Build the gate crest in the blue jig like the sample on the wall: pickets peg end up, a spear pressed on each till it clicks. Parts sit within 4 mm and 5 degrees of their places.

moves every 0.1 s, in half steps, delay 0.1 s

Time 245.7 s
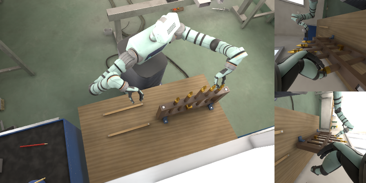C565 R503744345526571434593500537034t513516605i518562605m504562605e430768377 L632733366521579442596495528012t510473605i518452603m502446604e646740452

L499492507t500502500i500498500m500499500
L498486511t500502500i500497501m500498500
L494476519t500503500i500497501m500497500
L491458529499498502500t501510499i500489501m500491500
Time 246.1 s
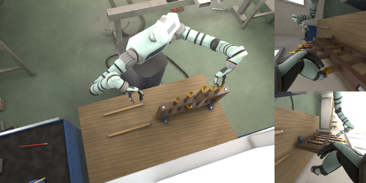C565 R503744345526571434593500537034t513516605i518562605m504562605e430768377 L631731367521579442596495528016t510475605i518450603m502444604e646740452

L490444536497496503500t502514499i500483502m501486501
L495452527492486509500t502517499i500478501m501482501
L503470515488476516500t502518500i500478501m501481501
L506484505489472519500t501514500i500484500m501485500
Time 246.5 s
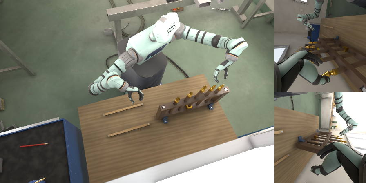C565 R503744345526570434593500537034t513516605i518562605m504562605e430768377 L630722372522577441593501536049t512490605i518430605m502428605e648735456

L507490501489472519500t501509500i500493500m501493500
L504490501490470518500m501499500
L502488504491470516500i500501500m500502500
L500488506493470518500m500502500
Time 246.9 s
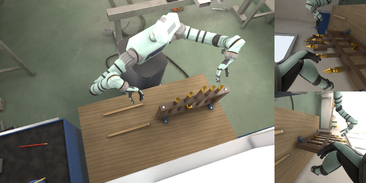C565 R503744345526571434593500537034t513516605i518562605m504562605e430768377 L631720372525576440582517555071t513502605i518419606m503418605e651738461

L502488504494468519500
L500488503494470519500
L500488500494470519500
L500490497494470519500e500502500
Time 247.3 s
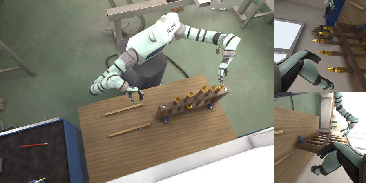C565 R503744345526571434593500537034t513516605i518562605m504562605e430768377 L631718372528577443564530571070t513502605i518420606m503419605e652738464

L500492494493470520500
L501494490493472520500
L503494487493472520500
L503496487495472522500
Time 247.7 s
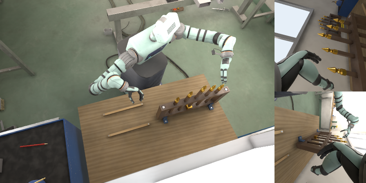C565 R503744345526571434593500537034t513516605i518562605m504562605e430768377 L631717370528579446541541581070t513502605i518420606m503419605e652737464

L503498487495472522500
L502498486493472523500
L502502486493472523500
L501504490495472522500
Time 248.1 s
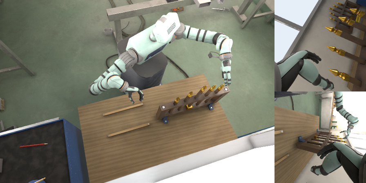C565 R503744345526571434593500537034t513516605i518562605m504562605e430768377 L632717366525582448514550586070t513502605i518420606m503419605e651736462

L500506494497472521500
L500508497497472521500
L499510502499472523500
L497510503500474521500
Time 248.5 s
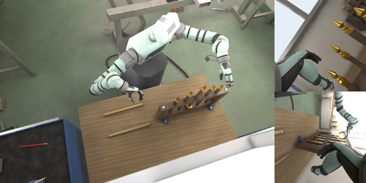C565 R503744345526571434593500537034t513516605i518562605m504562605e430768377 L632720364522585452487552585070t513502605i518420606m503419605e650735460

L497508503501476517500
L498502499502482513500
L500496494502488510500
hold
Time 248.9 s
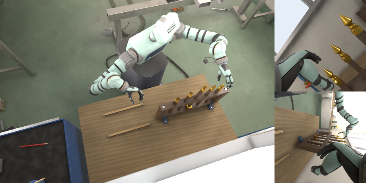C565 R503744345526571434593500537034t513516605i518562605m504562605e430768377 L631721364519588456468548582070t513502605i518420606m503419605e648733457

hold
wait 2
Li500499500
Lt514493501i501493498m500497500
Lt538470495i502483494m500488499
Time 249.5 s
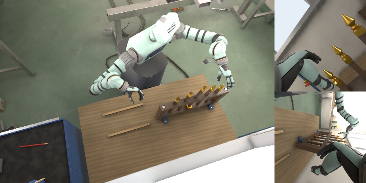C565 R503744345526571434593500537034t513516605i518562605m504562605e430768377 L631721363518588457466547582070t513502605i518419606m503419605e647733456

Lt548447481i504469483m500471495
Lt532432466i504470480m500463487
Lt500435461i503480485m500469485
Lt485458473i501491492
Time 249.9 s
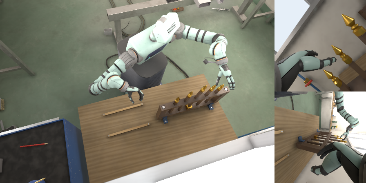C565 R503744345526571434593500537034t513516605i518562605m504562605e430768377 L631721363518588457466547582052t564456589i521391592m503392601e647733456

Lt483480488i500495495m500491492
Lm500495494
L502496501t495497499
L505496488
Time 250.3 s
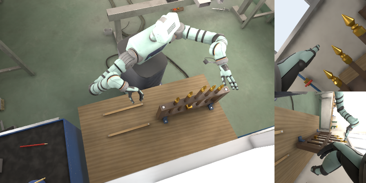C565 R503744345526571434593500537034t513516605i518562605m504562605e430768377 L631721363518588457466547582025t550414563i522381583m503373588e647733456

L509498474
L515502455499500502500
L519510448
L513528464
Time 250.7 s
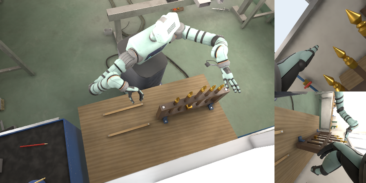C565 R503744345526571434593500537034t513516605i518562605m504562605e430768377 L633721357518588457466547582024t547413562i522380582m503372585e645733452

L505546485
L503554500
L502554504
L502546504
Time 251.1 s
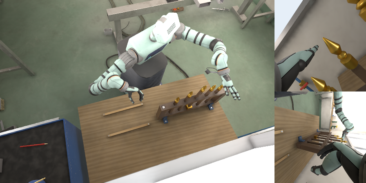C565 R503744345526571434593500537034t513516605i518562605m504562605e430768377 L635731351518588456466547581024t547413562i522380582m503372585e645739450

L502538501
L500530500
L499524502
L502524501
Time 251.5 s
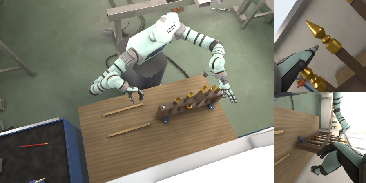C565 R503744345526570434593500537034t513516605i518562605m504562605e430768377 L635739352518588456466547581024t547413562i522380582m503372585e646744452

L505520497
L504504495
L504486498
L503472500
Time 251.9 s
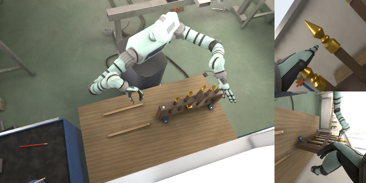C565 R503744345526571434593500537034t513516605i518562605m504562605e430768377 L635739352517589458466545583024t547413562i522380582m503372585e646744451

L499462504
L496470507
hold
hold
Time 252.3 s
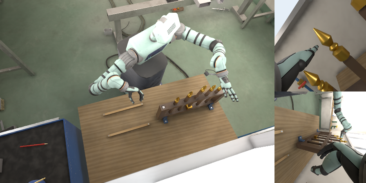C565 R503744345526570434593500537034t513516605i518562605m504562605e430768377 L635734351518588457466547582024t547413562i522380582m503372585e645741450

hold
hold
hold
L499478504
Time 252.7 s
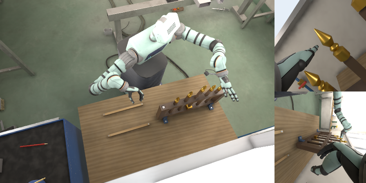C565 R503744345526571434593500537034t513516605i518562605m504562605e430768377 L635734351518588456466547581024t547413562i522380582m503372585e645741451

L495460503
L471456496500506500500
L445462487500512500500
L423476482500518500500
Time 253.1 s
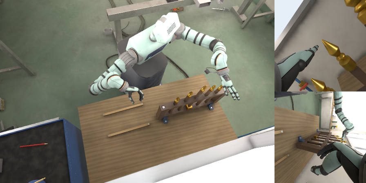C565 R503744345526570434593500537034t513516605i518562605m504562605e430768377 L633728351517588456467547582024t547413562i522380582m503372585e643737449

L419494481498518499500
L445516487498512499500
L474532496499506502500
L492534501
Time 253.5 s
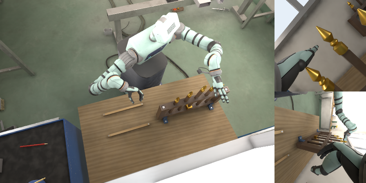C565 R503744345526571434593500537034t513516605i518562605m504562605e430768377 L617727346513588454477547585024t547413562i522380582m503372585e639736443

L502528501
L503524500
L504520495500500500500
L505504494
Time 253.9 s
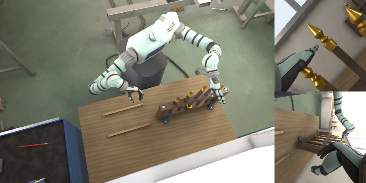C565 R502744346526570434593500537034t513516605i518562605m504562605e430768377 L616730347512588455478547586024t547413562i522380582m503372585e639739443

L507484495
L504450498
L493422502496502499500
L462430499496508499500
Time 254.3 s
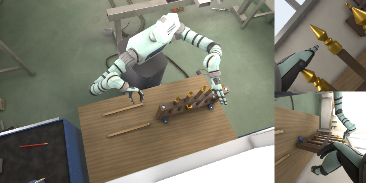C565 R503744344526571434593500537034t513516605i518562605m504562605e430768377 L617727345511589455478546586024t547413562i522380582m503372585e637736442

L431456491497514500500
L421480482498516499500
L425500480500516500500
L451518489499510502500e486508485
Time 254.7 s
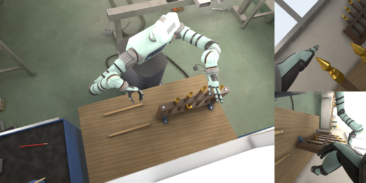C565 R503744345526570434593500537034t513516605i518562605m504562605e430768377 L604716343508588454486547587024t547413562i522380582m503372585e630729437

L482532500499504502500e504518498
L497532503
L503526503
L501524498
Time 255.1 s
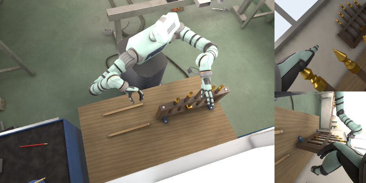C565 R503744345526570434593500537034t513516605i518562605m504562605e430768377 L597721341505588453490547588024t547413562i522380582m503372585e629731435

L502518494
L505502494
L501484493496502499500
L474472491494506500500
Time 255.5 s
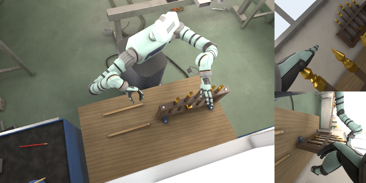C565 R503744345526571434593500537034t513516605i518562605m504562605e430768377 L597722341505589455490545589024t547413562i522380582m503372585e628731435

L440466490496512499500
L420478489497516500500
L417500486497518500500
L448530490497512500500
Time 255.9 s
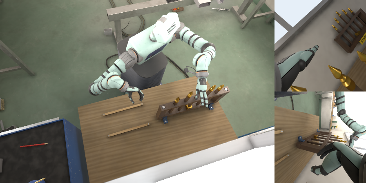C565 R503744345526570434593500537034t513516605i518562605m504562605e430768377 L586717338501588453497547588024t547413562i522380582m503372585e621728431

L481552497499506502500
L499554502
L500546503500500500500
L499538502
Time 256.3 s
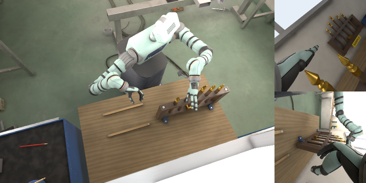C565 R503744345526571434593500537034t513516605i518562605m504562605e430768377 L579727336498588453503547588024t547413562i522380582m503372585e621734429

L499528502
L500524500
L504518495
L502502494
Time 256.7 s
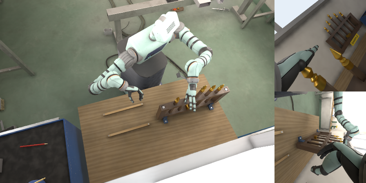C565 R503744346526570434593500537034t513516605i518562605m504562605e430768377 L578731337499589454503547588024t547413562i522380582m503372585e622736429

L495484493
L471470491494506500500
L441464489496512499500
L421478487497516500500
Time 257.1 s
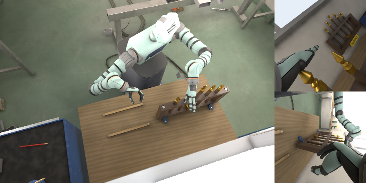C565 R503744344526571434593500537034t513516605i518562605m504562605e430768377 L576728335497589454504546589024t547413562i522380582m503372585e619734428

L418500488497518500500
L447530491497512500500
L481552497
L499556502500502500500
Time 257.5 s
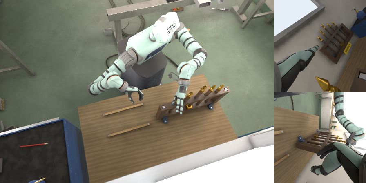C565 R503744345526570434593500537034t513516605i518562605m504562605e430768377 L560729332493588453514547587024t547413562i522380582m503372585e610734423

L500548503
L499536502e507522501
L499526502e506514500
L500524500
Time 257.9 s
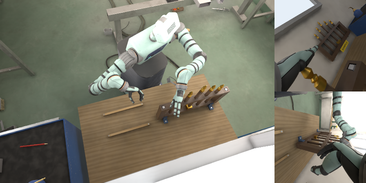C565 R503744345526570434593500537034t513516605i518562605m504562605e430768377 L560739331492588453515547587024t547413562i522380582m503372585e612740423

L503518497
L501502496
L501482496
L501466498
